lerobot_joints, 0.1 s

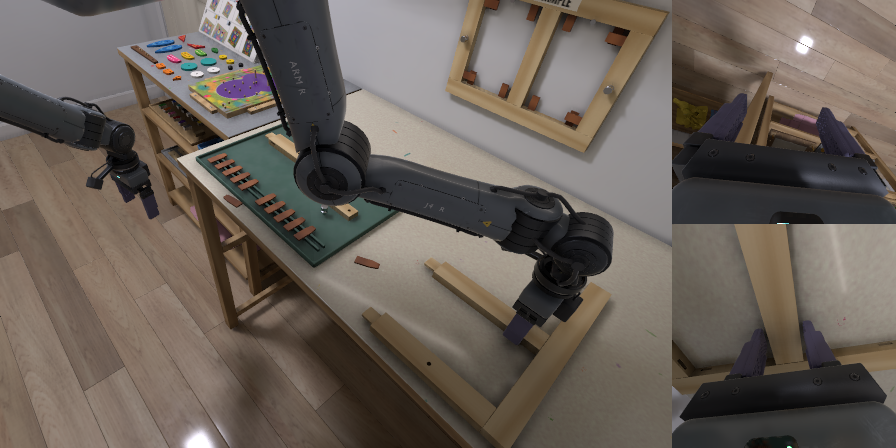R joints 5 8 64 77 20 -86 17, 216 -650 821, 0 0 -100, 98 -20 0, 50. L joints -47 -9 12 97 -4 -49 -12, 61 269 694, 0 0 -100, 0 100 0, 94. Torso joints 570. Base. Camera -285 -567 1395, 61 38 -69, 58 -81 6
{"right_j1.pos": 5.4, "right_j2.pos": 7.8, "right_j3.pos": 64.1, "right_j4.pos": 77.0, "right_j5.pos": 20.2, "right_j6.pos": -86.1, "right_j7.pos": 16.8, "right_grip.pos": 53, "left_j1.pos": -46.8, "left_j2.pos": -9.3, "left_j3.pos": 12.0, "left_j4.pos": 97.1, "left_j5.pos": -3.9, "left_j6.pos": -49.5, "left_j7.pos": -12.0, "left_grip.pos": 100, "t1.pos": 569.8, "forward.pos": 0.0, "left.pos": 0.0, "turn_left.pos": 0.0}

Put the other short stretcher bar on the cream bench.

{"right_j1.pos": 3.6, "right_j2.pos": 7.0, "right_j3.pos": 61.9, "right_j4.pos": 82.7, "right_j5.pos": 21.6, "right_j6.pos": -90.6, "right_j7.pos": 17.6, "right_grip.pos": 53, "left_j1.pos": -46.8, "left_j2.pos": -9.3, "left_j3.pos": 12.1, "left_j4.pos": 97.0, "left_j5.pos": -3.9, "left_j6.pos": -49.5, "left_j7.pos": -12.0, "left_grip.pos": 100, "t1.pos": 569.9, "forward.pos": 0.0, "left.pos": 0.0, "turn_left.pos": 0.0}
